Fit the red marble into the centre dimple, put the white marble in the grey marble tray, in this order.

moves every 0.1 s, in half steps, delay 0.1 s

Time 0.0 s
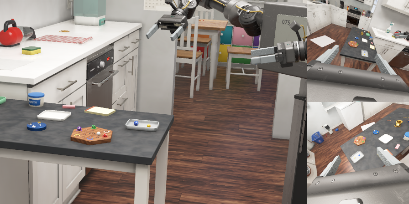C515 R509569755449550430421505561110e553530865 L581567656404522518518496598110e687582606

hold
R500504500 L500504500
R500514500e500514500 L500514500e500514500
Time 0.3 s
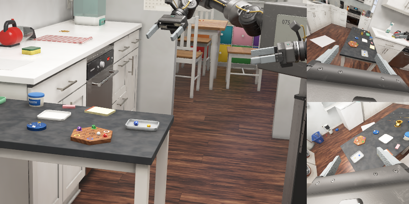C515 R509570755449550430421505561110e553530865 L581567656404522518518496598110e687582606

R500528500e500530500 L500528500e500528500
R500542500e500540500 L500542500e502542500
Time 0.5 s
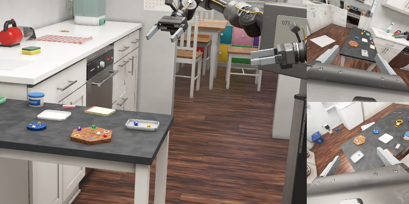C515 R509572755449550430421505561110e553531865 L581570656404522518518496598110e688583606

R500552500e500544500 L500552500e505552503
R500550500e500544500 L500550500e503550503
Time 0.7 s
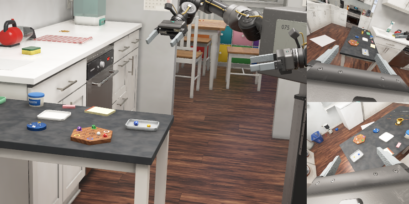C515 R509577755449550430421505561110e553535865 L581575656404522518518496598110e688588606

R500540500e500542500 L500540500e500542500
R500538500e500540500 L500538500e500540500
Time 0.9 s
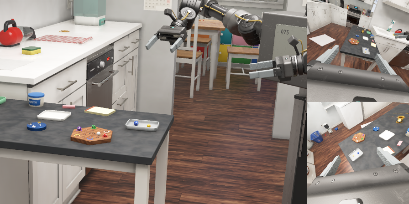C515 R509582755449550430421505561110e553540865 L581580656404522518518496598110e688593606

R500536500e500538500 L500536500e500538500
R500538500e500538500 L500538500e500540500
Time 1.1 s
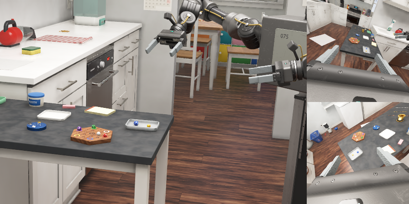C515 R509586755449550430421505561110e553544865 L581584656404522518518496598110e688597606

R502536500e502538500 L502536500e500536500
R502536500e502538500 L502536500e500536498
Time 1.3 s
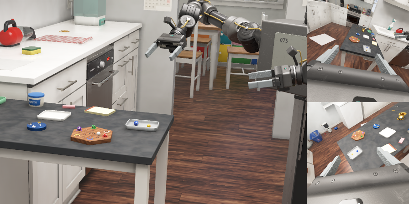C515 R509590755449550430421505561110e553548865 L581588656404522518518496598110e688602606

R500540500e500540500 L500540500e500540500
R500540500e500540500 L500540500e500540500
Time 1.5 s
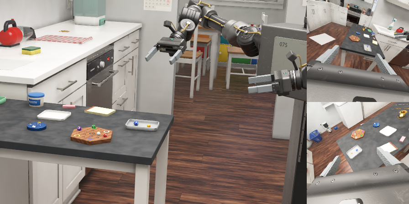C515 R509594755449550430421505561110e553552866 L581592656404522518518496598110e688605606

R500538500e500538500 L500538500e500538500
R500532500e500536500 L500532500e498532498
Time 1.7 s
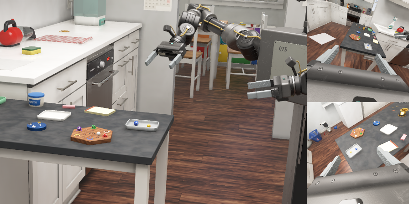C515 R509598755449550430421505561110e553557866 L581596656404522518518496598110e688610606

R500520500e502530498 L500522500e495522495
hold
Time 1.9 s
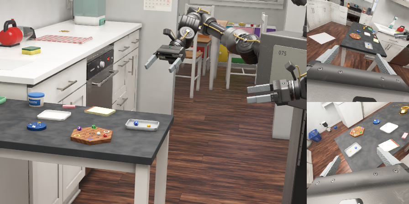C515 R509602755449550430421505561110e553561866 L581600656404522518518496598110e688613606

hold
hold
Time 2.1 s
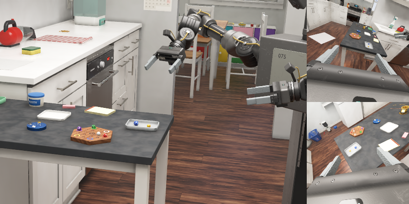C515 R509602755449550430421505561110e553563865 L581600656404522519518495598110e687615606

hold
hold
R486514481500498498460
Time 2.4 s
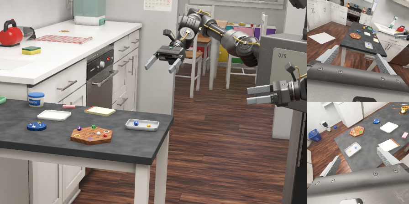C515 R509602755449550430421505561110e553562865 L581600656404522519518496598110e687614606

R469526461501494496460
R457534444502490492460
